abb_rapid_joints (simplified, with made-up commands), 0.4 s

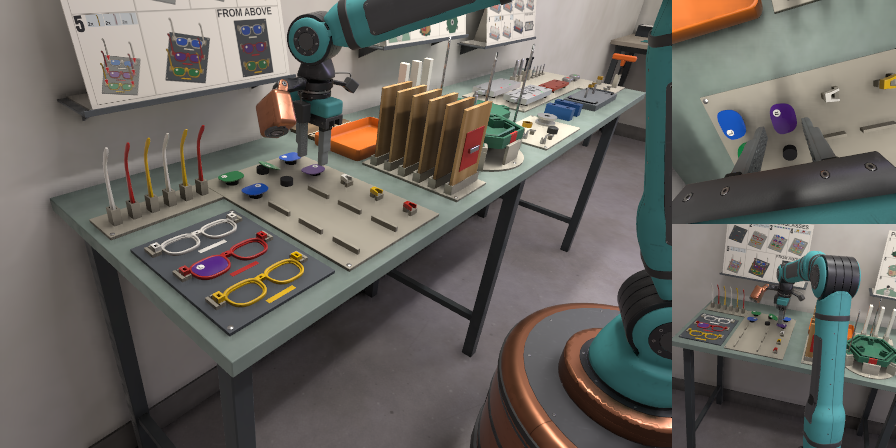R joints 18 13 100 0 67 -67, 728 -223 814, 0 0 -100, -75 66 0, 49. Camera 668 658 1173, 0 -86 -51, -100 -4 6
MoveAbsJ [18.5,12.9,99.7,-0.1,67.3,-67.4], v10, fine, tool0;
g_MoveTo 48.7;

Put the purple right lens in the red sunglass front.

MoveAbsJ [18.3,13.6,101.1,-0.1,65.2,-66.8], v50, fine, tool0;
